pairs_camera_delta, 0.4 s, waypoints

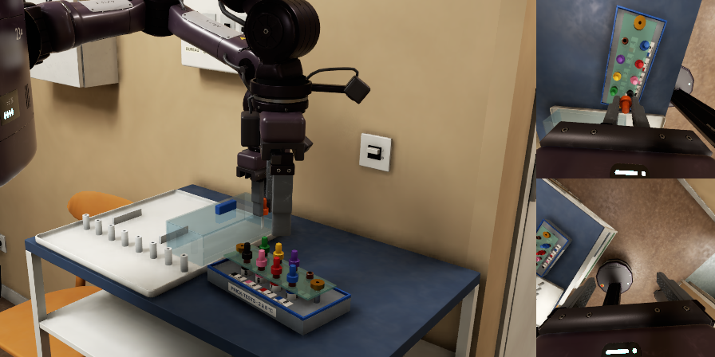R 11 33 747, -2 95 31, 5 31 -95, 110. L -10 58 1228, -2 95 31, -62 23 -75, 20. Base. Camera 620, 2 -95 -31

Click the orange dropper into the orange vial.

R: position x=+0 y=+0 z=-1 rotation rx=+0.1 ry=+0.0 rz=+0.0 | L: position x=+84 y=+48 z=-42 rotation rx=-0.1 ry=+0.1 rz=-0.3 grip=-20 | base forward=+0 left=+0 turn_left=+0.0
